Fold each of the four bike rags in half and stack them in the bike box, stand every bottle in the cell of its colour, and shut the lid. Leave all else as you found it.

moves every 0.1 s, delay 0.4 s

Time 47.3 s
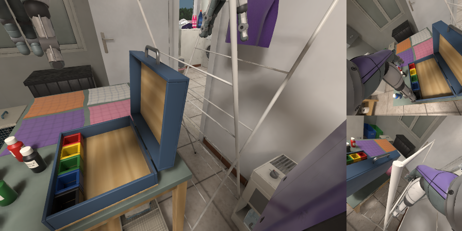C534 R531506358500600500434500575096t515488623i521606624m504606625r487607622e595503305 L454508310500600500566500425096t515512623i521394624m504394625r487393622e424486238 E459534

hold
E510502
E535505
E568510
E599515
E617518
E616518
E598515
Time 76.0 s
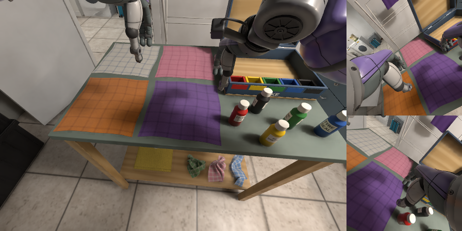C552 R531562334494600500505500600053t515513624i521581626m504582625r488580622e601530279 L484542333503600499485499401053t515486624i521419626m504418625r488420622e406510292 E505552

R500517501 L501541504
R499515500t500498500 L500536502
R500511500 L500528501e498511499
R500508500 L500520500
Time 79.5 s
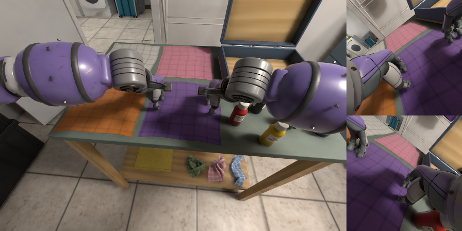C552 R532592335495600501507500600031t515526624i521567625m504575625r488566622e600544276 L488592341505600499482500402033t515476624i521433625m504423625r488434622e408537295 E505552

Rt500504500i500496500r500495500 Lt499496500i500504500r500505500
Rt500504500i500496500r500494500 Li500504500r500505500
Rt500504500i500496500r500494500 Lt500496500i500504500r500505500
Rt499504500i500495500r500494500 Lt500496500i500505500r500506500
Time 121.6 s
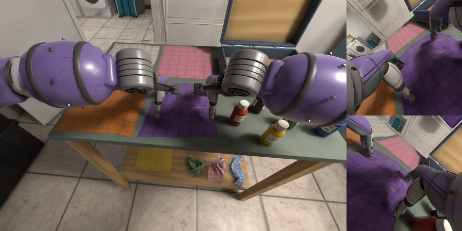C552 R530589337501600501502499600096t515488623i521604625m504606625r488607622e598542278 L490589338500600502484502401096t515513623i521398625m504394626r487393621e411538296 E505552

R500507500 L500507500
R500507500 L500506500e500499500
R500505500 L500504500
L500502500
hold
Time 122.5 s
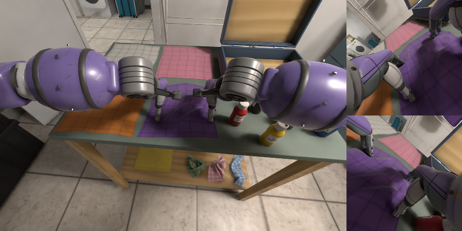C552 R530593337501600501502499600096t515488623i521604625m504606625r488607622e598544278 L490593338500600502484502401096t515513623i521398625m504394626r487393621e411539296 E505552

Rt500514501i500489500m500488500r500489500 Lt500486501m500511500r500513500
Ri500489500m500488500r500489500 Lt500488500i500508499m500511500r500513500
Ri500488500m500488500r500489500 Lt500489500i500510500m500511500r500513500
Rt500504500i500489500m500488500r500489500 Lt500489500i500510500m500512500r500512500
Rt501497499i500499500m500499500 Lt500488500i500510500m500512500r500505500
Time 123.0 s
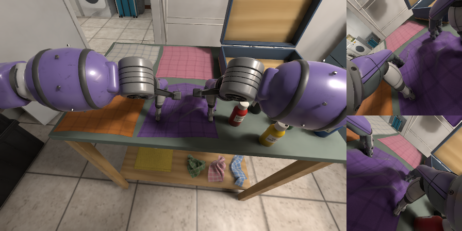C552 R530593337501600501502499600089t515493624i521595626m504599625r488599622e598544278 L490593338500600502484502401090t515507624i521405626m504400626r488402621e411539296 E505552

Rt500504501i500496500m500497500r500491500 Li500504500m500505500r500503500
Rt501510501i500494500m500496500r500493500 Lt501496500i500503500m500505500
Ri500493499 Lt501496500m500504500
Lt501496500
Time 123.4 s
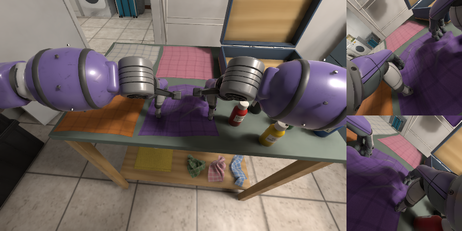C552 R530593337501600501502499600067t515501625i521581625m504584625r488585622e598544278 L490593338500600502484502401066t515495624i521416626m504413626r488418621e411539296 E505552

Rt501509500i500497500m500498500r500498500
Ri500498500m500498500r500498500 Li500503499m500502499r500506500
Rt500508500i500497500m500497500r500497500 Lt501492499i500506499m500503499r500507500
Rt500508499i500496499m500497499r500496500 Lt501489499i500507499m500504499
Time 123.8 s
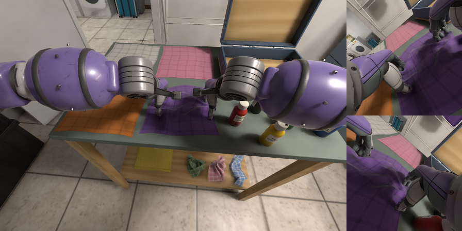C552 R530593337501600501502499600060t515503625i521576625m504580625r488576622e598544278 L490593338500600502484502401053t515489625i521421626m504420626r488421621e411539296 E505552

Rt500508499i500496499m500496499r500496500 L500501501500500500500t501489499i500506500r500503500
Rt500509499i500496499m500496499r500496500 Lm500503500r500503500
Rt501509499i500495500m500494500r500495500 Lt500496500m500503500r500504500
Rt500506499r500495500 Lt500499500i500501500m500503500r500504500
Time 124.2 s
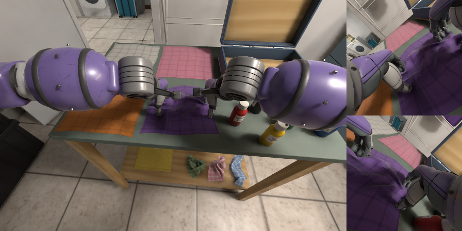C552 R530593337501600501502499600052t515508625i521572625m504576625r488573622e598544278 L490593338500600501484501401046t515486624i521426625m504423625r488427621e411539296 E505552

Rt500504500m500496501r500495500 Li500501500m500503500r500504500
Ri500498500m500497500r500495500
Rm500497500r500496500 Lt500501500r500502500
Ri500498501r500496500
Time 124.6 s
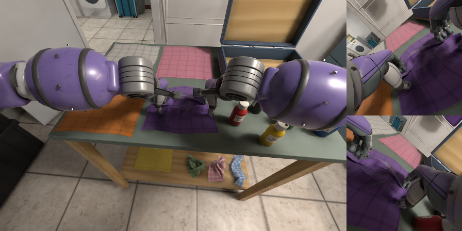C552 R530593337501600501502499600039t515515624i521567624m504571624r488568622e598544278 L490593338500600501484501401035t515479624i521430625m504426625r488431621e411539296 E505552

Rt500501500 Lr500501500
Rm500499501r500498500
Rt500502500i500498500m500498501r500498500
Rr500498500
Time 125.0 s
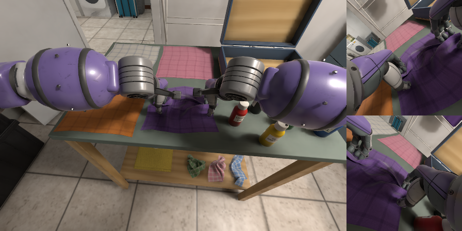C552 R530593337501600501502499600035t515516624i521565624m504567625r488562622e598544278 L490593338500600501484501401034t515479624i521431625m504429625r488434621e411539296 E505552

Rm500498500r500498500
Rt500503500i500498500m500498500r500498500
hold
Rm500498500r500498500
Rt500504500
Ri500499500
Rm500498500r500499500
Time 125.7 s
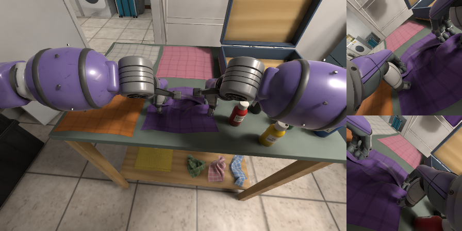C552 R530593337501600501502499600032t515515624i521562625m504564626r488558622e598544278 L490593338500600501484501401034t515479624i521431625m504429625r488435621e411539296 E505552

Rt500504500i500498500
Rr500498500
Rt500505500
Ri500498500m500498500
Rr500499500
R500501501 L500500500
R500498501t500503500i500505501m500504500r499506500 L500497500t500503501i500497501m500498501r500496500
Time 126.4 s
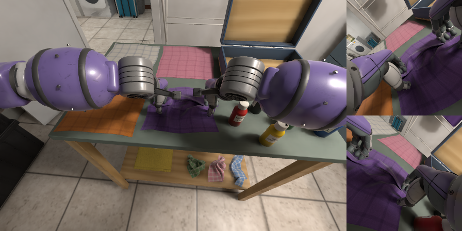C552 R530593337500600501502499600029t515516625i521559625m504561626r488555622e598544278 L490593338500600501484501401034t515479624i521431625m504429625r488435621e411539296 E505552

R500493501t500499500i501515501m500513500r499515500 L500493500t500506501i500492501m500494501r500489501
R500487500t500495500i500519500m500514500r500525500 L500488501t500507500i500490500m500492500r500489500
R500484499501500501500i500516499m500513499r501519500 L500485500i500492500m500493500r500489500
R500484497i500510499m500510499r501512499 L499484498r500493500
R499484493r500505499e502490501 L498484496t500501500i500498500r500496500
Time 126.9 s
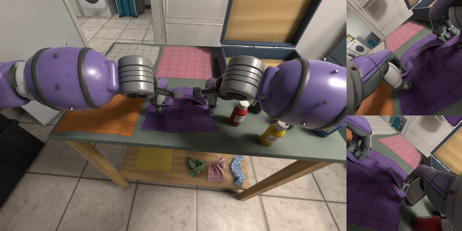C552 R530592337501600501502499600027t515519625i521561626m504562626r487557622e598544278 L490592338500600501484501401037t515481624i521430626m504428625r488433621e411539296 E505552

R498486489 L497486493
R497489486 L496488490
R497490484 L495489487
R497492483 L494491485
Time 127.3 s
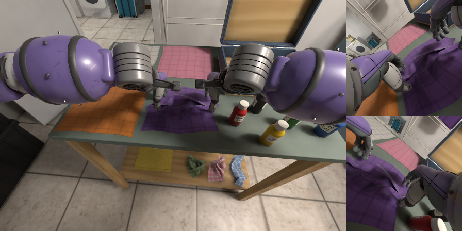C552 R530585336500600502502498600050t515514625i521580625m504578625r488579622e599542278 L489586337500600501484502401051t515486624i521420626m504420626r488420622e411536296 E505552

R496494481 L493494484e492494495
R496497481 L493496484
R496499482 L493498485
R497500485 L494500487
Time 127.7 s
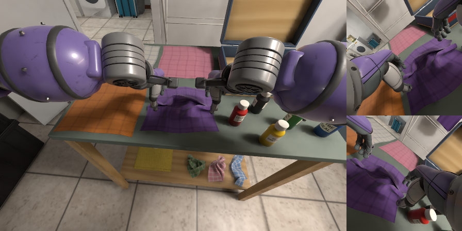C552 R529580330500600502502498600052t515513625i521581625m504580625r487581621e600539278 L488580333500600502484502401052t515487624i521420626m504420626r488419622e408534295 E505552

R497500489 L496501490
R498500492 L497500493
hold
L500500499
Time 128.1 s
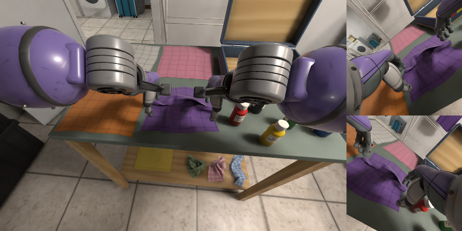C552 R527579322500600502502498600052t515513625i521581625m504580625r487581621e600539277 L485579326500600502484502401052t515487624i521420626m504420626r488419622e405532293 E505552

hold
hold
R500503500 L499503499500499500500
R501506500500499500500 L499506498500498500500
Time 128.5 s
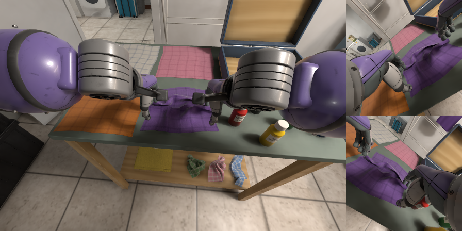C552 R527579319500600502502498600052t515513625i521581625m504580625r487581621e600539277 L484579323500600502484502401052t515487624i521420626m504420626r488419622e403533292 E505552

R502509500 L499509497500497500500
R502512501e502502497 L499511496500496500500
R502513501500499499500 L498513496500495500500
R503514501 L498515496500495500500
R502515500 L499515496500496500500
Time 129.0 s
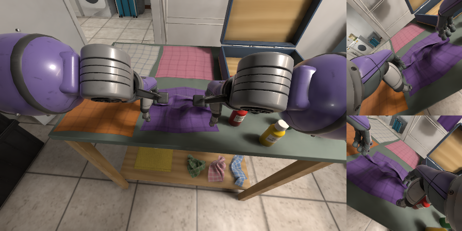C552 R527581320500600502502498600052t515513625i521581625m504580625r487581621e601540277 L483580323500600501486501401052t515487624i521420626m504420626r488419622e404533292 E505552

R501515500 L500515497
R500513500 L500513499e501504500
R500511500 L500512500
R500509500 L500509500
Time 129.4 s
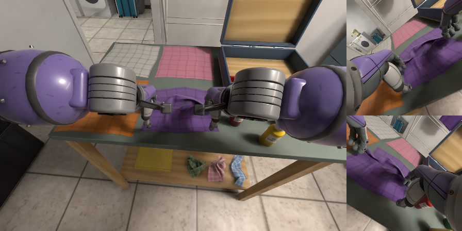C552 R528587320501600502501498600052t515513625i521581625m504580625r487581621e601542276 L483586321500600501493501400052t515487624i521420626m504420626r488419622e404537292 E505552

R500506500 L500507500
R500503500
Rt500500499
hold
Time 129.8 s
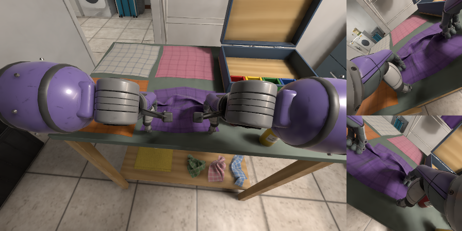C552 R528592320501600502501498600052t515513625i521581625m504580625r487581621e602545275 L483592321500600501494501400052t515487624i521420626m504420626r488419622e405539292 E505552

hold
hold
Rt500501500i500499500 Lt500499500i500501500m500501500r500501500
Rt500505500i500495500m500496500r500495500 Lt500494500i500505500m500505500r500505500
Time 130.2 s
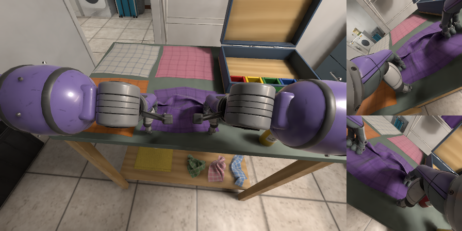C552 R528592320500600502501498600052t515513624i521581625m504580625r487581621e601545274 L483592321500600502494502400052t515487624i521420626m504420625r488419622e405540292 E505552

hold
Ri500495500m500496501r500495500 Li500505500m500505500r500505500
Ri500495500m500496501r500495500 Lt500496500i500506500m500505500r500505500
Rt500505500i500495500m500495500r500495500 Lt500496500i500506500m500505500r500505500
Rt500504501i500495500m500494500r500495500 Lt500496500i500506500m500505500r500505500
Rt500504501i500495500r500495500 Lt500496500i500506500m500506500r500505500
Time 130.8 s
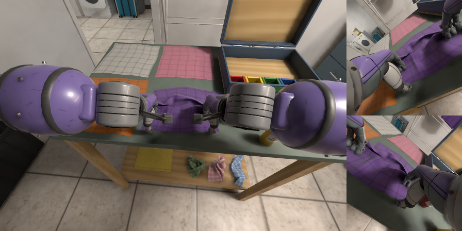C552 R528592320500600502501498600049t515514624i521578626m504578625r487577621e601545274 L483592321500600502494502400046t515484624i521423626m504422625r488423622e405540292 E505552

Rt500504500i500494500m500494500r500496500 Lt500495500i500506500m500506500r500505500
Rt500505500i500494500m500494500r500496500 Lt500495500i500506500m500506500r500505500
Rt500506500i500494500m500494500r500496500 Lt500495500i500506500m500502499r500505500
Ri500494500m500494500r500496500 Lt500495500i500506500m500501499r500505500
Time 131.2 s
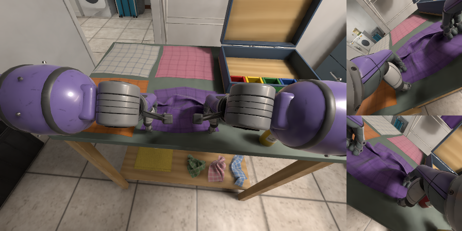C552 R528592320500600502501498600041t515518624i521572626m504575626r487572621e601545274 L483592321500600502494502400039t515481624i521430626m504424626r488429622e405540292 E505552

Rt500507499i500494500m500493499r500496500 Lt500495500i500506500r500505500
Rt500509499i500494500m500493499r500496500 Lt500495500i500507500r500506500
Ri500494500m500493499r500496500 Lt500494500i500508499r500506500
Rt500506500i500494500m500494500r500495500 Lt500495500i500504499r500506500
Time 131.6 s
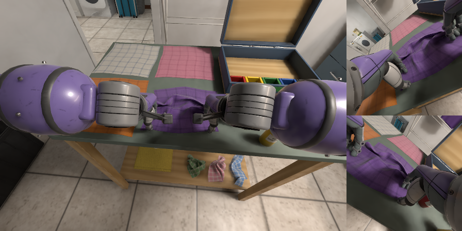C552 R528592320500600502501498600032t515520625i521565626m504570626r487566621e601545274 L483592321500600502494502400029t515476625i521437626m504427626r488435622e405540292 E505552

Rt500505500i500492499m500495500r500495500 Lt500494499r500506500
Rt500505500i500496499m500495500r500495500 Lt500493499r500506500
Rt500506500m500494500r500495500 Lr500506500
Rt501506500m500494500r500495500 Lt500494500r500506500
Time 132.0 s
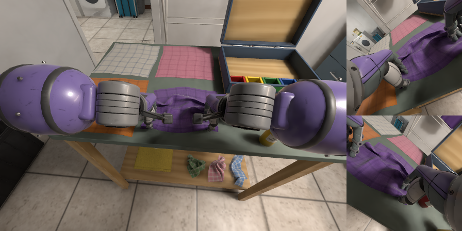C552 R528592320500600502501498600019t515527624i521559626m504562625r487561621e602545274 L483592321500600502494502400022t515471625i521441627m504427625r488442622e405540292 E505552

Rt501507500i500501500m500494500r500495500 Lt499495500
Rt501507499m500493499r500495500 Lt499495500
Rt500507500m500493499r500495500 Lt499494499
Rt500507500m500498499 Lt499493499
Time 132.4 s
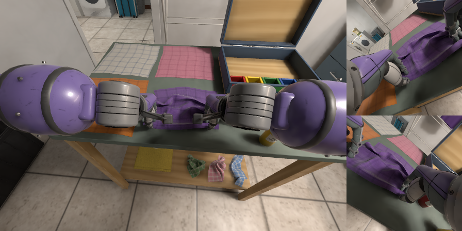C552 R528592320500600502501498600009t514531625i521554626m504556626r487555621e602545274 L483592321500600502494502400016t516466624i521443626m504427625r488449622e405540292 E505552

Rt500506500 Lt499492499
Rt500508499
Rt501506498i500497499m501495498 Lt500492499
Rt501509496i499494498m501493497
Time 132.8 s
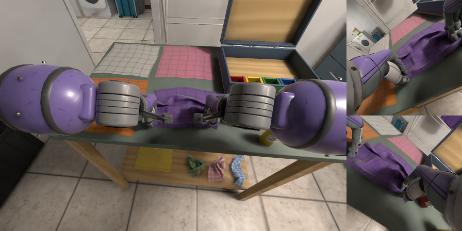C552 R528592320501600502501498600001t515537625i521555626m504551626r487549622e601545274 L483592321501600501494501400013t516463625i521443626m504427625r488453622e405540292 E505552

Rt501512495i499492497m501492497 Lt500494498i500504499m500501500r500488499
Lt500490496i499506498m500503499r500489499
Lt501487495i499508497r500491500
hold
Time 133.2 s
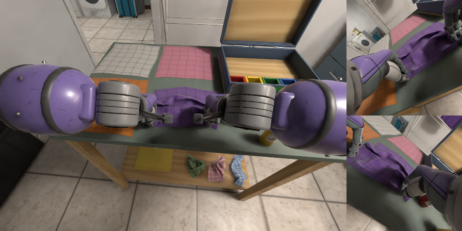C552 R528592320500600502501498600000t515541625i521556626m504553627r487547622e601545275 L483592321501600501493501400010t515460626i521443626m504427625r488453622e405540292 E505552

Lm500501500
L499502500
hold
hold
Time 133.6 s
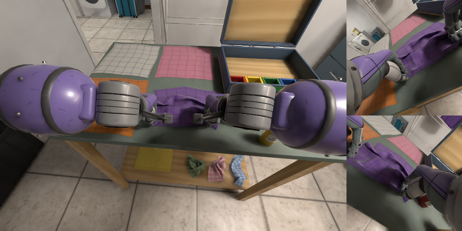C552 R528592320500600502501498600000t515540625i521554625m504551626r487547622e601545274 L483592321501600502493502400006t515458625i521444626m504430624r488443621e405540292 E505552

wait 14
Rt501515495i499493498 Lt501487495i500508497m500501500
Rt502519493i499490497m500492497 Lt502483493i499511496m500503499
R500502500i499490496m500492496 L499501500t502482493
Rt502520492
L499501501
R501501500i500490496 L499500501
hold
hold
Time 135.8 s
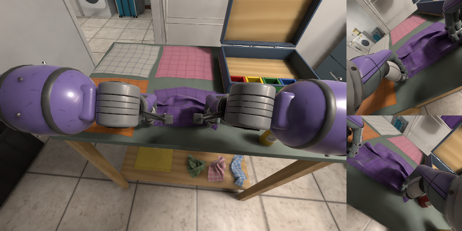C552 R528592320500600502501498600000t514540625i521554625m503550626r487547622e601545275 L483592321501600502493502400003t515456624i521444626m504432624r487442622e405540292 E505552

R500501500
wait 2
R500499500 L500498500
R500496501 L500496501
R500493501 L500494502
R500491501 L500492502
R500490502 L500490502i500513495
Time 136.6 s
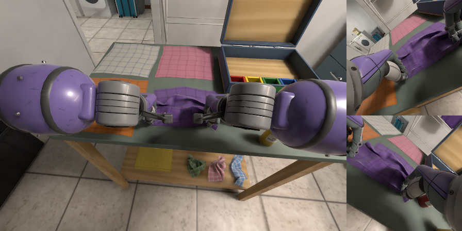C552 R528592320500600502501498600000t515541625i522554625m503550626r487547622e601545274 L483592321500600501494501400002t514455624i521443626m504433624r487442622e405540292 E505552

R499490502 L500490502
R499491501e500491503 L500490502
R499492501e501492502 L501492502
R500494501 L501494502t504491496
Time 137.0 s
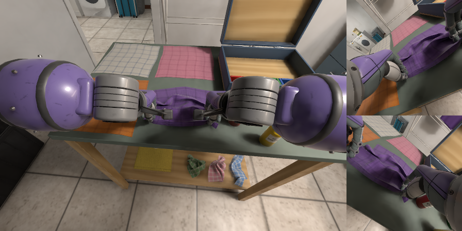C552 R528589320501600502501498600000t514541625i522554625m503550626r487547622e601544275 L483589321500600501494501400001t514454624i521443626m504433624r487442622e405539292 E505552

R500496501 L500496501t502507503i499501500m500499502r500503500
R500498501 Lt502505503i499504500m500502502r500506500
L500499500t503507502i499504500
Lt503504501m500505500r500504500
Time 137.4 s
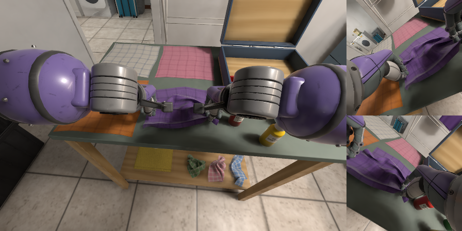C552 R528586321500600502501498600000t514541625i522554625m503550626r487547622e601541276 L483585322500600502494502400000t513448622i522446625m504433624r487442622e405537292 E505552

Lm500506499
Lt502508501i500495500m500507500r500494500
L500501500t502513500i500489500m500499500r500490500
L500501499t503514500i500489499m500492500r500485500
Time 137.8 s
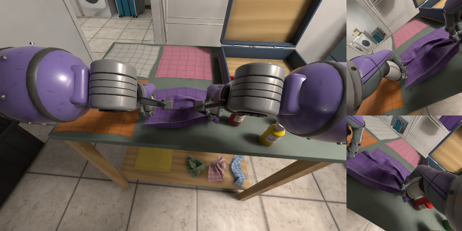C552 R528585321500600502501498600000t514541625i522554625m503550626r487547622e601541276 L483585322500600501494501400000t512455624i521447626m504435626r487448622e405536292 E505552

L500501498500501500500t501519500i500481500m500488500r500484500
L500501498500502500500i500486500m500489500
L500502498500502500500r500491500
L500502498500502500500r500496500
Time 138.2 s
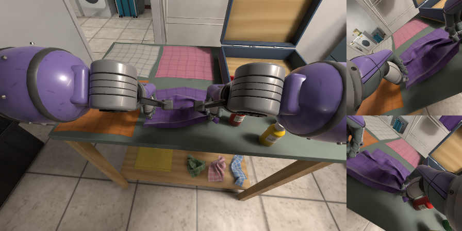C552 R528585321500600502501498600000t514541625i522554625m503550626r487547622e601541276 L483585322500600501494502400009t514464625i521441626m504439625r487441622e405536292 E505552

L500502498500502500500
L500502497500502500500
L501501497500502500500
L501501498500502500500
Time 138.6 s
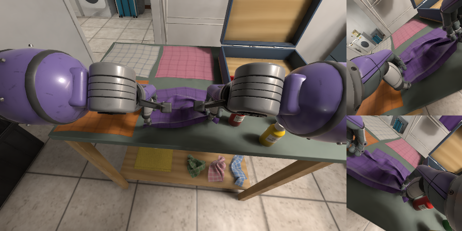C552 R528585321500600502501498600000t514541625i522554625m503550626r487547622e601541276 L483585322500600502491502400039t515480625i521426625m504427625r487427622e404537292 E505552

L500501499500502500500
L500501499500502500500
L500501499
L500501499500501500500
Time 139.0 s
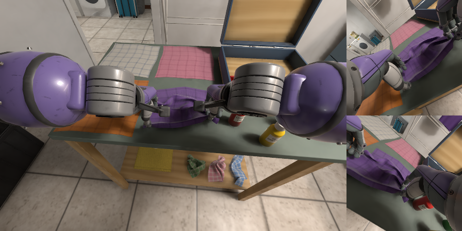C552 R528585321500600502501498600000t514541625i522554625m503550626r487547622e601541276 L483586320500600502488502401040t515481625i521426625m504426625r487426622e404537291 E505552

hold
hold
L500502500
L500505500
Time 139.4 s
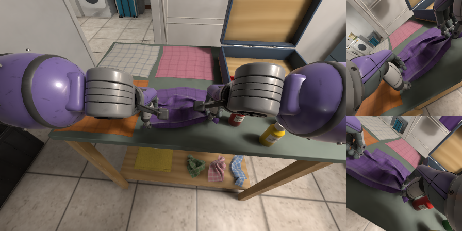C552 R528585321500600502501498600000t514541625i522554625m503550626r487547622e601541276 L483586320500600502486502401040t515481625i521426625m504426625r487426622e403537291 E505552

L500507500
L500509500
L500510500e500502500
L500509500
